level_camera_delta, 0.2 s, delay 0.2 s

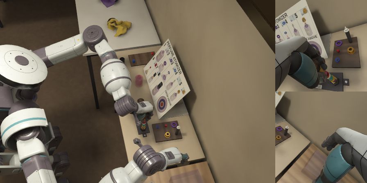R 158 1112 412, 0 100 0, 91 0 41, 119, tips 21 -14 152, 30 130 154, 6 130 155. L 71 1273 735, -1 100 1, -76 0 -65, 6, tips 23 -43 152, 34 -69 154, 8 -69 154. Camera 1409, 2 81 59, 100 -3 0

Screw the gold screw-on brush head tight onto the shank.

R500500501500500500500t500500500 L498501501498599499494t501480493i498511496m499510495
